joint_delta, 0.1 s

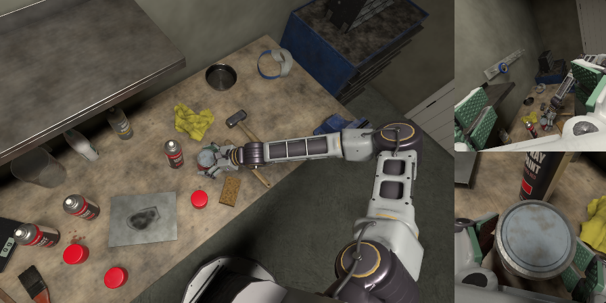R joints 29 80 -69 109 -130 10 17, 531 -358 40, 63 37 -68, 51 -86 1, 95. L joints 53 26 9 138 -77 83 8, 326 110 708, 21 -98 -7, -98 -20 -7, 112. Torso joints 503. Camera 298 -81 989, 19 -35 -92, -77 -64 9

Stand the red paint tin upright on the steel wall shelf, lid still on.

R496498504499493502506500
